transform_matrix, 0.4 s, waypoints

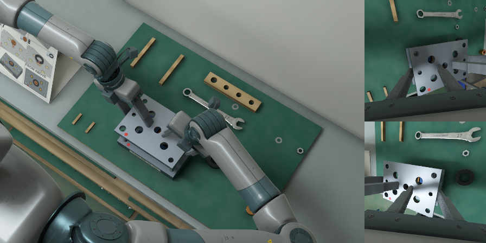R 466 -134 116, 0 38 -92, -2 -92 -38, 71. L 468 1 116, 0 -37 -93, 0 -93 37, 71. Base. Camera -10 -527 1658, 32 25 -92, 57 -82 -3
right matrix: 1.000 -0.015 0.000 0.466 -0.014 -0.924 0.381 -0.134 -0.006 -0.381 -0.924 0.116; gripper: 0.071
left matrix: 1.000 0.004 -0.004 0.468 0.002 -0.929 -0.369 0.001 -0.005 0.369 -0.929 0.116; gripper: 0.071
base: 0.000 0.000 0.000

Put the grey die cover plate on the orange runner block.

right matrix: 1.000 -0.005 0.006 0.465 -0.007 -0.906 0.422 -0.120 0.003 -0.422 -0.906 0.121; gripper: 0.068
left matrix: 1.000 -0.005 -0.003 0.465 -0.006 -0.909 -0.416 -0.013 0.000 0.416 -0.909 0.122; gripper: 0.068
